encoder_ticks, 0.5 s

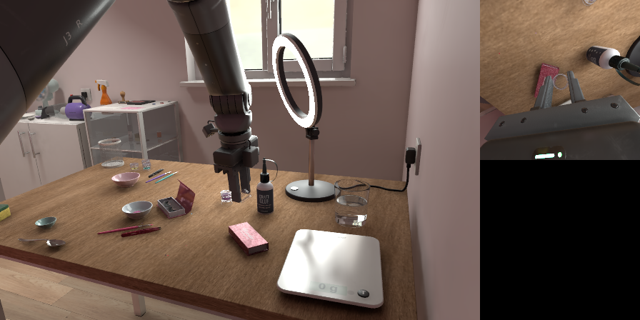R joints -28 41 22 93 -21 40 -67, 524 452 94, 10 13 -99, 81 56 16, 30. Camera 251 -243 393, 35 89 -29, 92 -38 -4
1734,2514,2301,3106,1814,2507,1288,30

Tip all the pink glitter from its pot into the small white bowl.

1916,2628,2415,3010,1972,2501,1196,27
